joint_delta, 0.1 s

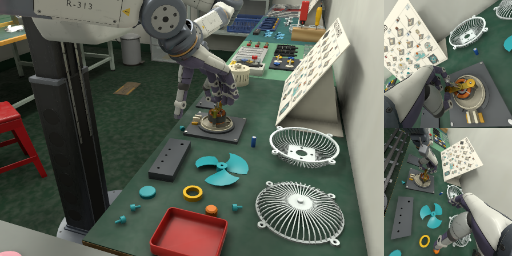R joints 108 75 -118 118 105 -44 -27, 458 -259 193, 0 -1 -100, 49 87 0, 96, tips 15 -12 123, 21 106 124, 4 106 125, -13 107 122, -28 104 102. L joints 67 22 -100 118 30 -101 113, 430 34 64, -2 1 -100, -96 -26 2, 3, tips 13 -33 106, 24 -59 108, 6 -44 74, -10 -41 66, -22 -40 59. Torso joints 729. Base. Camera 628 -820 459, -28 83 -48, 95 32 0

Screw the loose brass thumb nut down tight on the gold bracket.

R500499500500500500500500 L500501500499500501499497t497494499i500505498m500500500r500500500l500500500 B500500500
